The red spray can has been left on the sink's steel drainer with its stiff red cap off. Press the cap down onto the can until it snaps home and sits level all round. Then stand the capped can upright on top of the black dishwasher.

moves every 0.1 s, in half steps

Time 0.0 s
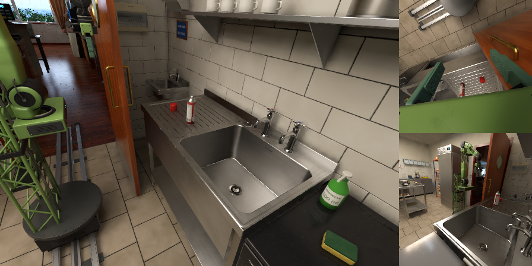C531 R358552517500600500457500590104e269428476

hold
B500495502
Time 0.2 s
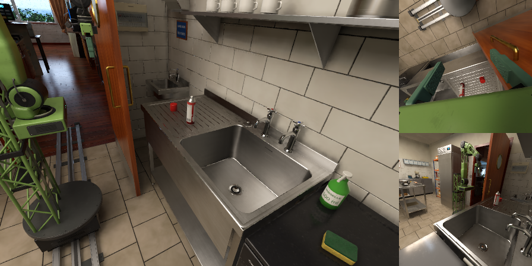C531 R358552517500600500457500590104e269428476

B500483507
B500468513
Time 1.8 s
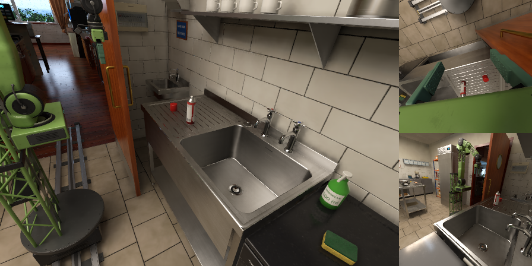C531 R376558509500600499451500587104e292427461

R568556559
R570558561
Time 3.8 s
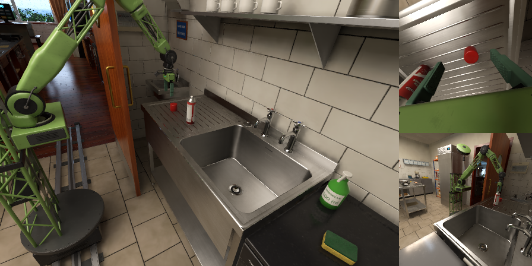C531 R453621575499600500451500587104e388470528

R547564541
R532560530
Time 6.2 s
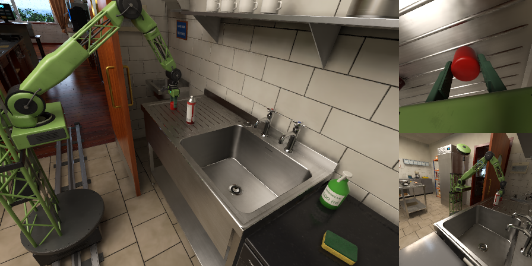C531 R459647581500600500451500587052e403490541

R505412492
R509404487
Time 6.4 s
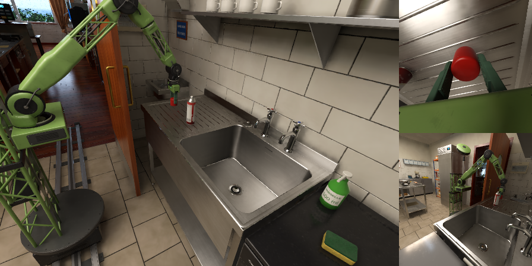C531 R459637580500600500451500587052e399485537

R515402481
R520404473
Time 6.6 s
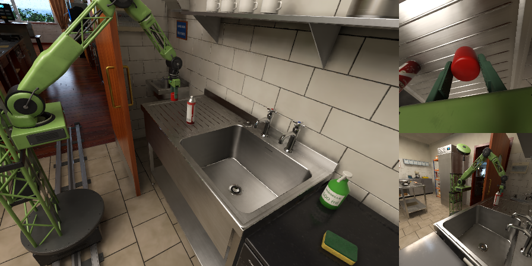C531 R460629579500600500451500587052e396479533

R524408466
R533418454
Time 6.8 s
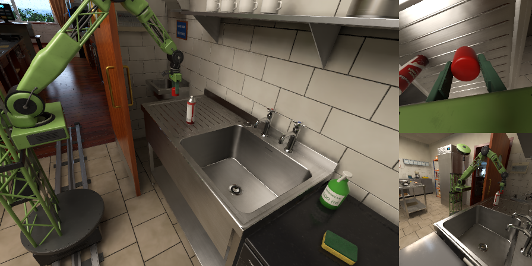C531 R463616575500600500451500587052e393474528

R542430445
R551446433
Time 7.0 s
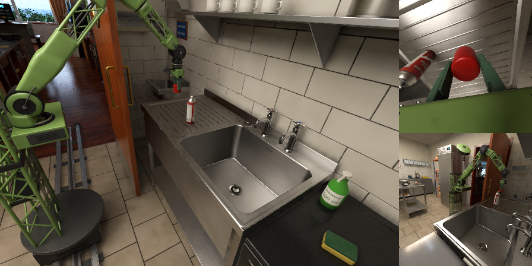C531 R466610570500600500451500587052e392470522

R555458426
R558472420
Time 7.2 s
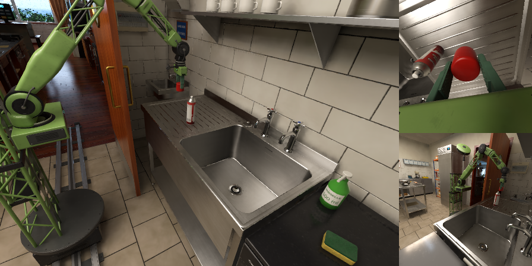C531 R474603560500600500451500587052e393469516

R560480420
R560488420
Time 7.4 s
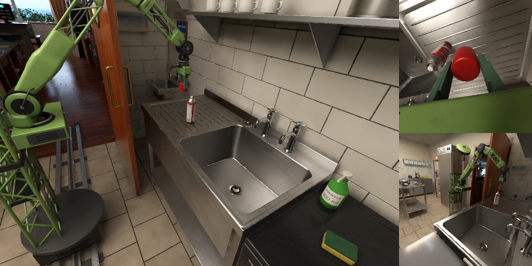C531 R480601551500600500451500587052e396469511

R558494422
R551496431
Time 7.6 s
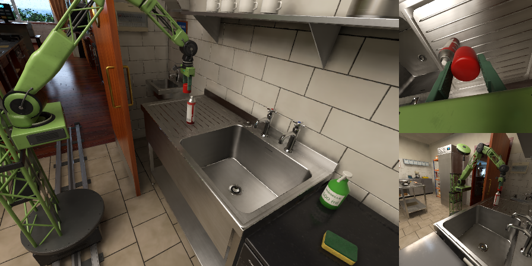C531 R487600543500600500451500587052e399470506

R542498445
R529498460
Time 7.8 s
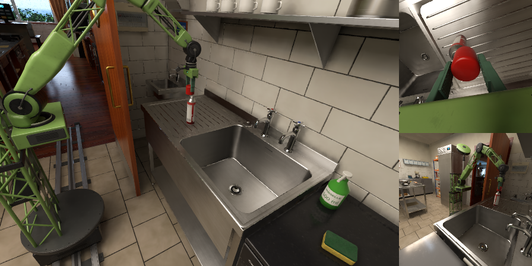C531 R491600536500600500451500587052e402471503

R518500473
R509500487
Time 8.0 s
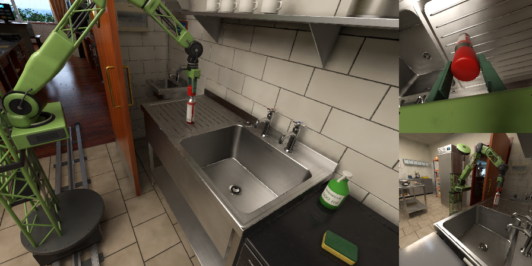C531 R493600533500600500451500587052e403471501

hold
hold
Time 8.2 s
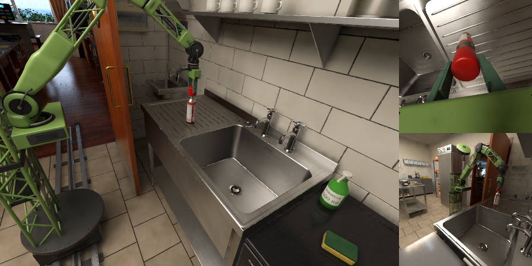C531 R494600533500600500451500587052e403471501

hold
hold
hold
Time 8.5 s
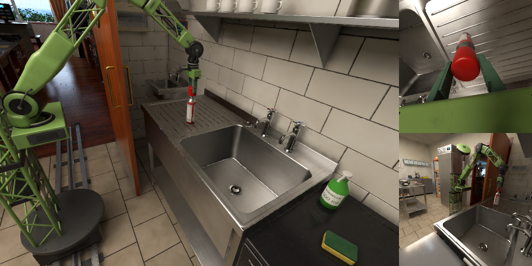C531 R494600533500600500451500587052e403471501

R500512500
R500524500
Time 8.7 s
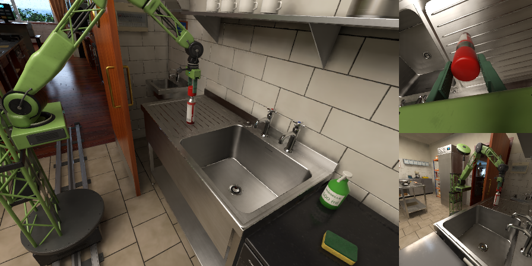C531 R494601533500600500451500587053e404472501

R500534500
R498534500
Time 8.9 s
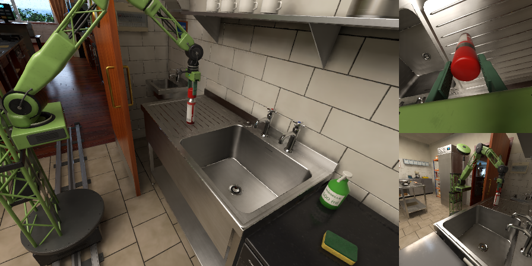C531 R494603533500600500451500587054e405473501

R498528500
R500520502498500500490
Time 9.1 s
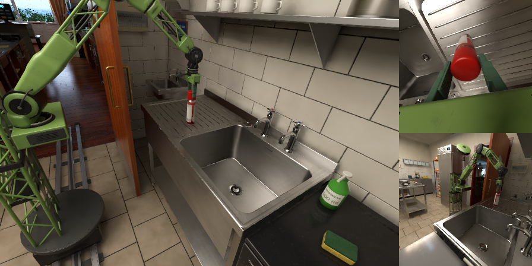C531 R494608533500600500451500587055e406474502

R500518500
R500520500
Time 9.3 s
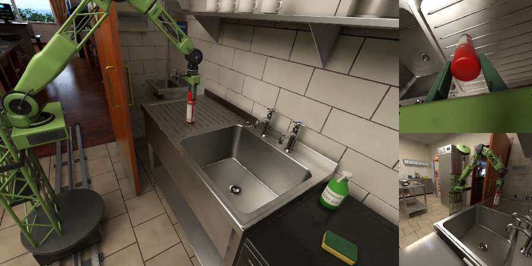C531 R494610533500600499451501587055e407475503

R500520498
R500522500
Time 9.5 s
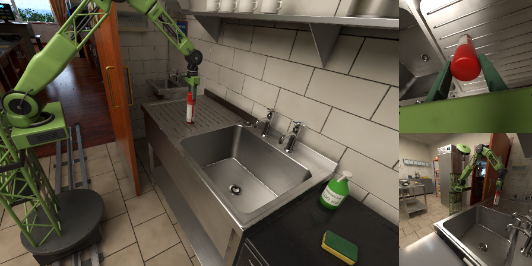C531 R493610533500600500451500587055e408475502

R500528500
R500532500
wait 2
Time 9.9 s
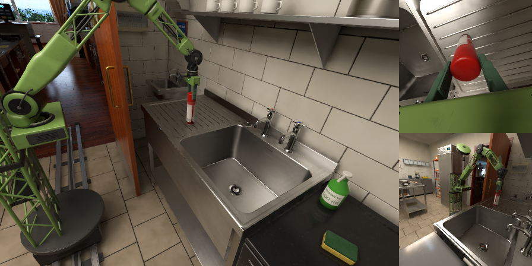C531 R493610533500600500451500587055e408476503

R500520500
R500510500500500502512
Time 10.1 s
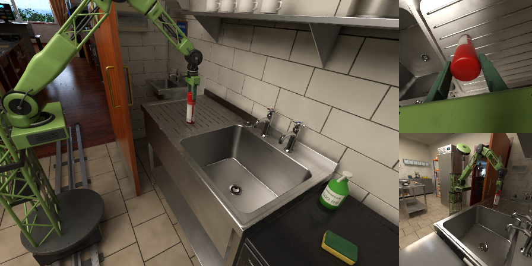C531 R494610533500600500451500587055e408476503

R500508500
R500506500
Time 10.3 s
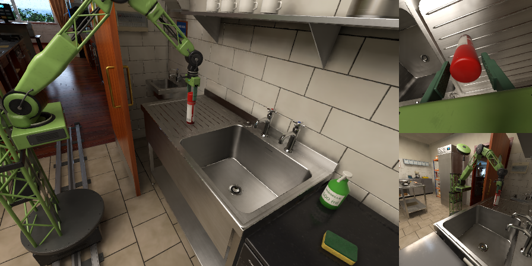C531 R494611533499600500451500587068e408476502

R500498500
R500500500
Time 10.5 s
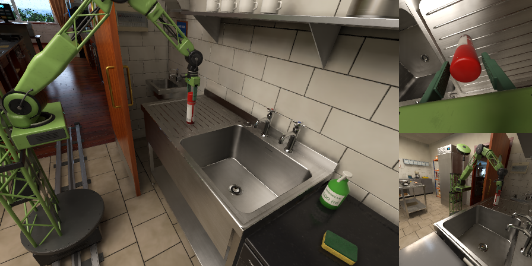C531 R493611533500600500451500587068e408476503

R502514500
R500528500
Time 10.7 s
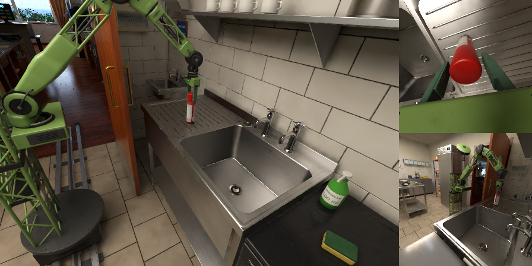C531 R494613533499600500451500587068e409477503

R500536500
R500538500
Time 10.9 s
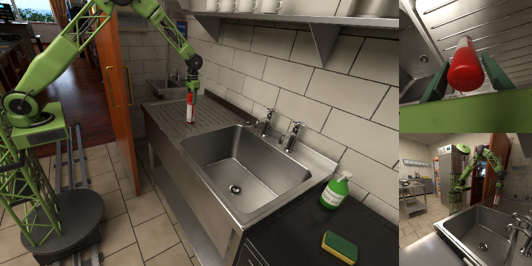C531 R494616533499600500451500587068e410478503

R500532500
R500522500500500500481
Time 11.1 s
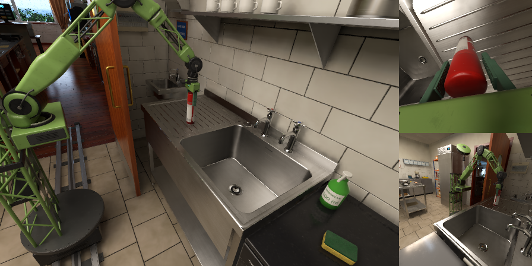C531 R494620533499600500451500587068e412480504

R500512500
R500506500
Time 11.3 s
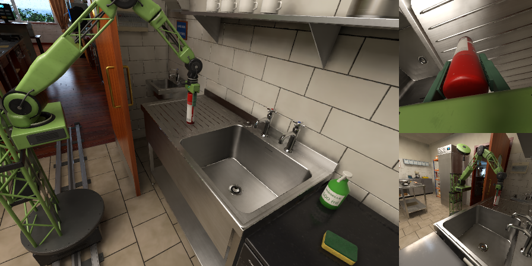C531 R494621533499600500451500587056e413481504

hold
hold
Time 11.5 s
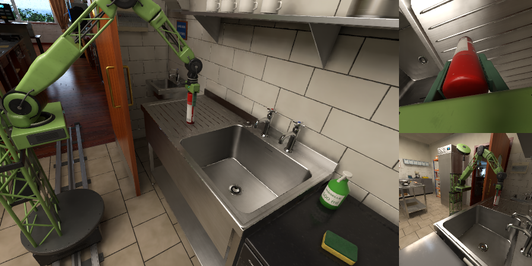C531 R494621533499600500451500587056e413481504

hold
hold
R500482500500500500490
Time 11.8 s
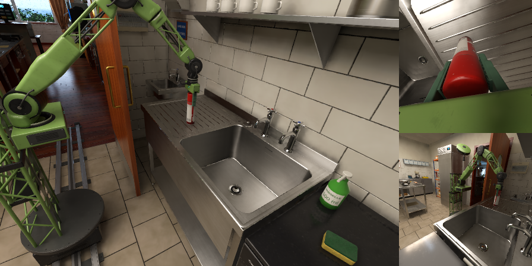C531 R494621533499600500451500587056e413481504

R500462500
R500438500500500498500
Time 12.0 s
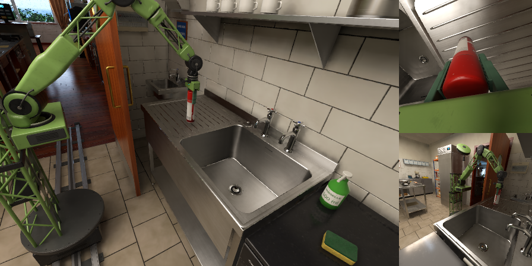C531 R494618533499600500451500587056e411479504

R500424500
R500424500
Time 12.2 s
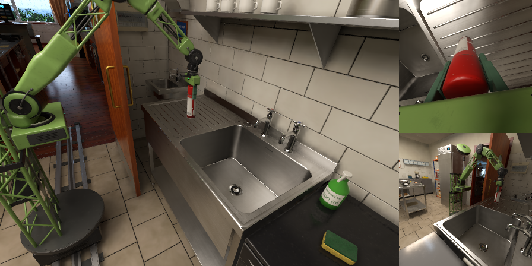C531 R493607533500600500451500587056e407475502

R500436500
R502454500
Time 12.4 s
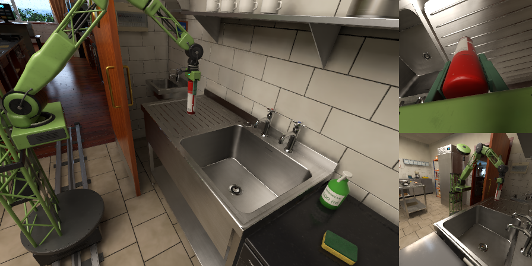C531 R494601533500600500451500587056e404472501

R500468500
R500484500
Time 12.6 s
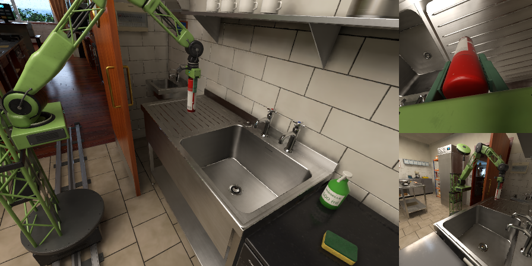C531 R494599533500600500451500587056e403471501

hold
hold
B500499499
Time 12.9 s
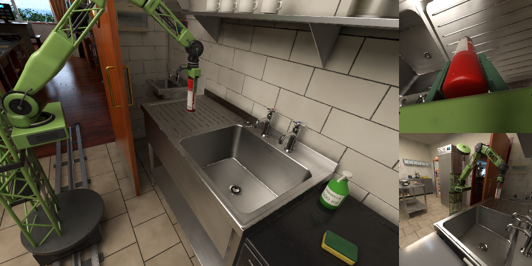C531 R494599533500600500451500587056e403471501

B499494497
B499485493
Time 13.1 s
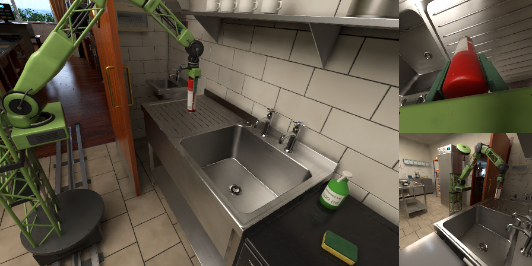C531 R494599532500600500451500587056e403471500

B499477490
B498469486
